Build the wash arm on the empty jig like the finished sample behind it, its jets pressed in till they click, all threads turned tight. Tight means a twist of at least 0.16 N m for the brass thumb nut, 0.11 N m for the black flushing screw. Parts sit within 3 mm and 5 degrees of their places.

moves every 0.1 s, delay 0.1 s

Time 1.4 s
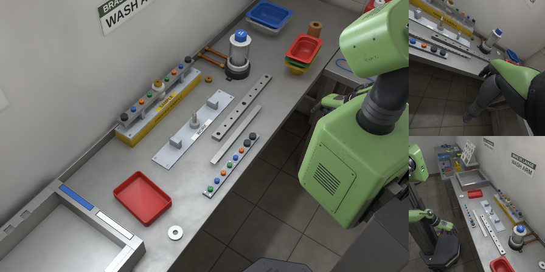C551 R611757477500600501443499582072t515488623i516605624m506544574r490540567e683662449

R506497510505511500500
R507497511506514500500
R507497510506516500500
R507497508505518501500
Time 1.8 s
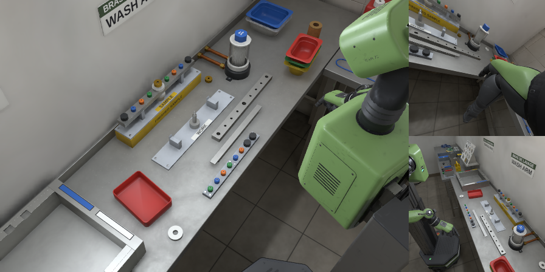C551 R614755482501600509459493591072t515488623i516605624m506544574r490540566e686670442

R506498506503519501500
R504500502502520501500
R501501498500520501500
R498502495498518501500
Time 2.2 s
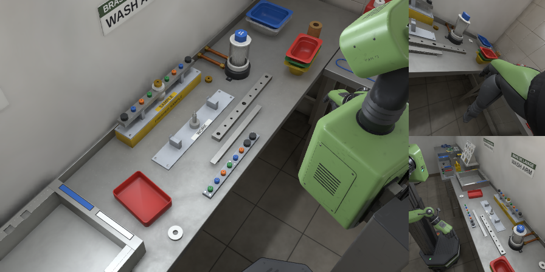C551 R616755484502599512487489598072t515488623i516605624m506544574r490540566e686687429

R495502493497516501500
R493503491496514502500
R492503490495512502500
R492502490495510502500
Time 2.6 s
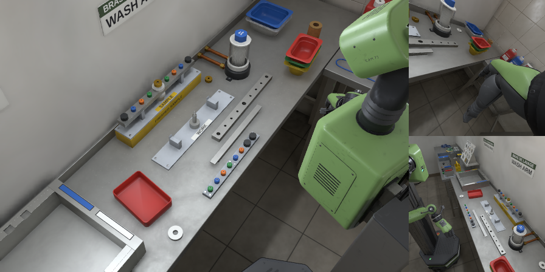C551 R614756480502600506510494599072t515488623i516605624m506544574r490540566e678705418

R492501492496507502500
R494501494497504501500
R496501497498502500500
hold
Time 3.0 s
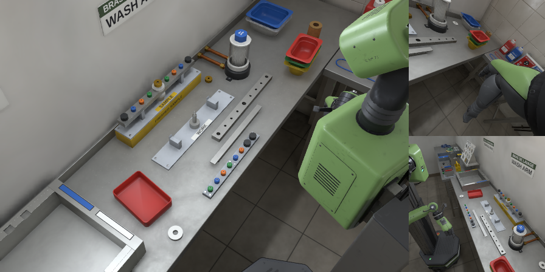C551 R611757477500600500519500598072t515488623i516605624m506544574r490540566e671714414

hold
hold
R500500499 B500500501
B500500505
B500500512
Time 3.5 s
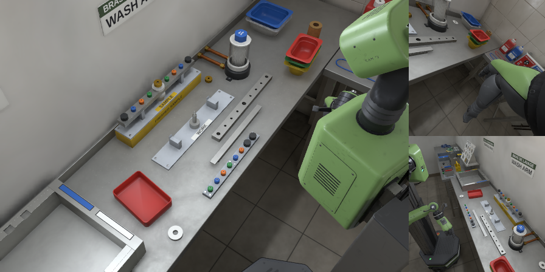C551 R610757477500600500519500598072t515488623i516605624m506544574r490540566e670715414

B501500521
B501500530
R499500501 B501500537
B501500543
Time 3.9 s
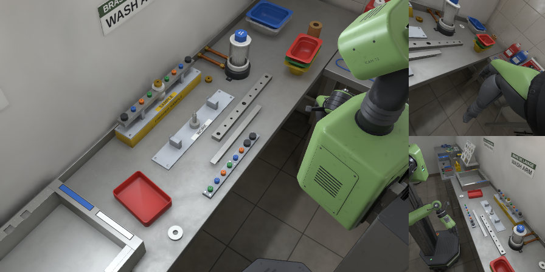C551 R602757478500600500512500599072t515488623i516605624m506544574r490540566e666715419

R499500500 B501500550
B502500556
B502500562
B502500567
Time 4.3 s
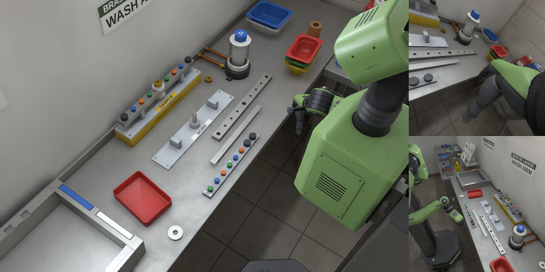C551 R583757479500600500497500600072t515488623i516605624m506544574r490540566e657715430

B502500572
R499499499 B502500576
B502500579
B502500581
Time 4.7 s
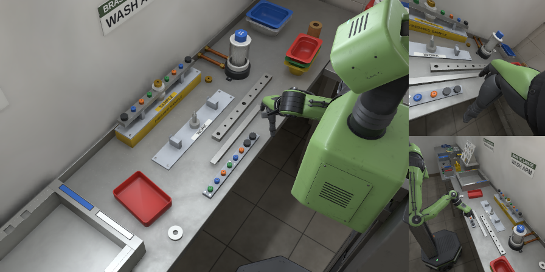C551 R557757476500600500475500597072t515488623i516605624m506544574r490540566e640715443

B502500583
B502500584
B503500584
B503500583
